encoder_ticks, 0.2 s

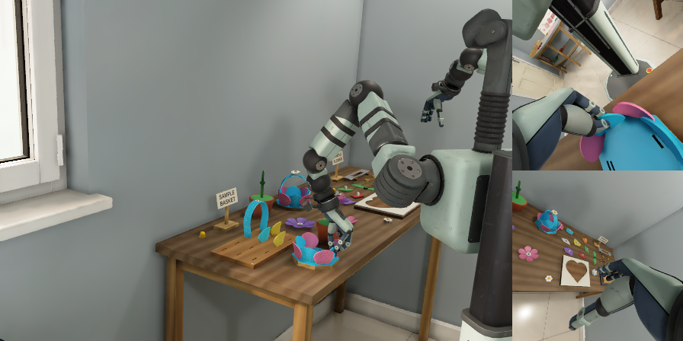R joints 153 25 55 88 68 -24 -30, 535 -172 390, 0 0 -100, 100 0 0, 81, tips 13 -10 103, 18 89 104, 3 90 105, -11 90 102. L joints 129 -7 -30 121 -50 -31 -129, 335 235 53, 10 12 -99, 61 78 16, 1, tips 11 -30 105, 19 -42 106, 5 -46 105, -9 -36 47. Torso joints 695. Base. Camera -1032 910 653, 93 -29 -24, -28 -96 5
3785,2337,2676,3049,2817,1778,1709,81,13,-10,103,18,89,104,3,90,105,-11,90,102,3520,1972,1701,3430,1481,1692,576,1,11,-30,105,19,-42,106,5,-46,105,-9,-36,47,695,0,0,2048

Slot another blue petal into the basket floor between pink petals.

3785,2337,2676,3050,2817,1778,1709,81,13,-10,103,18,89,104,3,90,105,-11,90,102,3525,1971,1701,3432,1480,1689,578,4,11,-29,104,19,-48,107,5,-48,105,-8,-35,48,695,0,0,2048
